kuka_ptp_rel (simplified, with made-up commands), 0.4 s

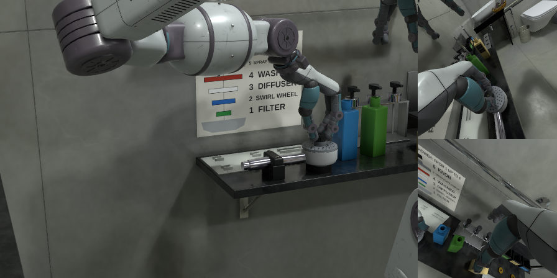R joints 28 56 -18 137 37 -88 46, 529 -278 271, 0 0 -100, 100 0 0, 119, tips 21 -14 152, 30 130 154, 6 130 155. L joints 67 40 -84 115 61 -49 -7, 489 -43 91, 1 1 -100, -16 99 0, 15, tips 29 -41 153, 34 -79 155, 8 -74 154. Torso joints 540. Camera -813 755 532, 89 -36 -29, -38 -92 -2

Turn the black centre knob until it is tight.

R: PTP_REL {A1 0.08, A2 -0.05, A3 -0.07, A4 0.15, A5 -0.08, A6 -0.17, A7 0.08}
L: PTP_REL {A1 4.53, A2 -3.87, A3 -2.19, A4 -7.77, A5 23.59, A6 -7.24, A7 -37.13}
L: GRIP(0.2)
L: SET_thumb({thumb_x -2.5, thumb_y 1.7, thumb_z 0.3})
L: SET_middle({middle_x 0.1, middle_y -1.9, middle_z 1.0})
